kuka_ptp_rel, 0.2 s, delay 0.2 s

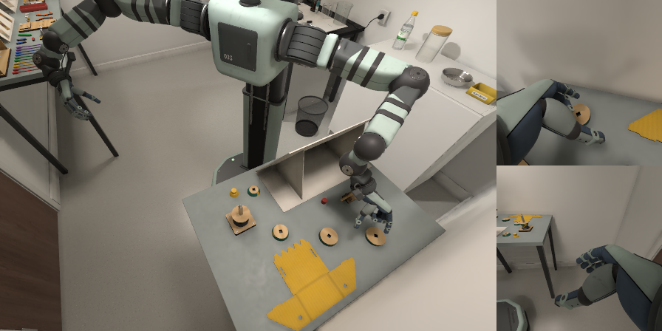R joints 114 65 35 64 19 -72 -67, 476 -394 182, -37 60 -71, 86 51 -1, 63, tips 13 1 105, 17 77 106, 3 77 105, -11 77 103. L joints 123 96 39 109 70 56 43, 355 593 83, 51 18 -84, 35 -94 1, 48, tips 13 2 105, 12 -81 105, 5 -37 62, -9 -34 56. Torso joints 755. Base. Camera 767 410 701, -54 -30 -79, -51 86 2

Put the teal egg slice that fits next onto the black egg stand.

R: PTP_REL {A1 -0.07, A2 -0.02, A3 0.03, A4 -0.07, A5 -0.04, A6 -0.04, A7 0.02}
R: GRIP(63.6)
L: PTP_REL {A1 -10.60, A2 -7.98, A3 1.93, A4 -5.91, A5 -1.48, A6 -6.53, A7 10.71}
L: GRIP(47.9)
